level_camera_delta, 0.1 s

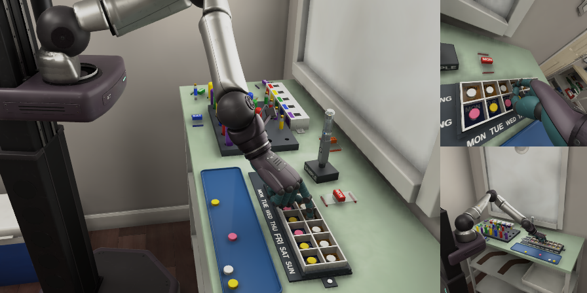R 130 546 655, 0 100 0, 81 0 -59, 0, tips 32 78 95, 29 110 122, 5 40 64, -10 38 59, -22 37 54. Base. Camera 571, 0 51 86, 100 1 0

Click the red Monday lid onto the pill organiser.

R500501499500500500500t500500500i499500500m500500500r500500501l500500500 B500500500
